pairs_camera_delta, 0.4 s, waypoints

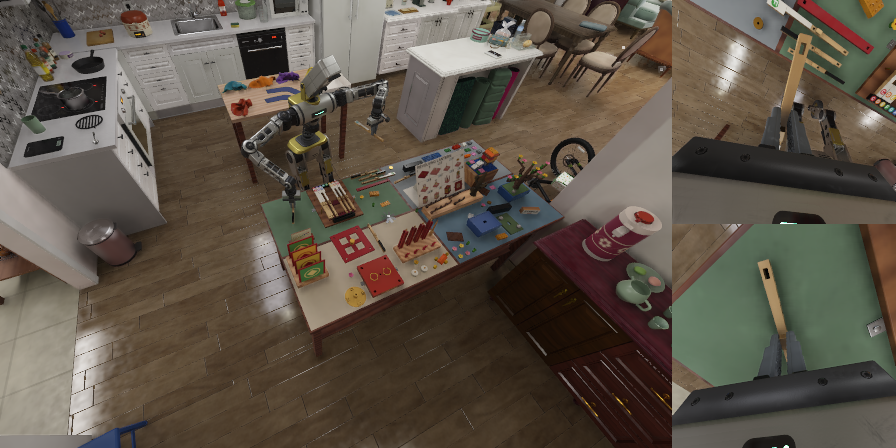R -277 -117 1801, -3 60 80, 100 -4 7, 9. L 251 -608 1868, -2 60 80, -77 50 -39, 11. Base. Camera 1407, 3 -60 -80

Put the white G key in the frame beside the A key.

R: position x=+0 y=-6 z=-8 grip=-9 | L: position x=+0 y=+0 z=+0 grip=-11 | base forward=+0 left=+0 turn_left=+0.0
